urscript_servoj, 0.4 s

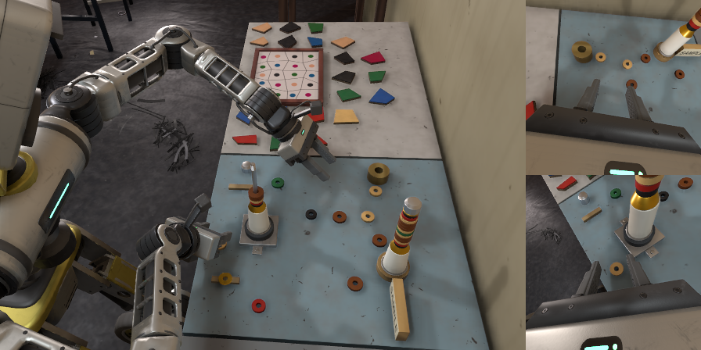R joints 85 19 -103 124 -138 48 55, 328 113 58, 26 66 -71, 93 -37 0, 46. L joints 85 67 -92 106 -120 46 38, 560 285 96, 69 -16 -71, -23 -97 0, 47. Torso joints 334. Base. Camera 535 -427 848, -12 66 -74, 99 11 -5
servoj([1.4812, 0.3328, -1.8004, 2.1657, -2.4144, 0.8431, 0.9519]) # right
rq_move(148) # right
servoj([1.4797, 1.1653, -1.6016, 1.8587, -2.0920, 0.7985, 0.6652]) # left
rq_move(146) # left
set_torso([0.334])
set_base([0.000, 0.000, 0.0000])

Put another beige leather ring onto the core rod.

servoj([1.4578, 0.3316, -1.8096, 2.1564, -2.4408, 0.8410, 0.9517]) # right
servoj([1.4424, 1.0076, -1.5699, 1.7821, -2.3344, 1.0200, 1.0801]) # left
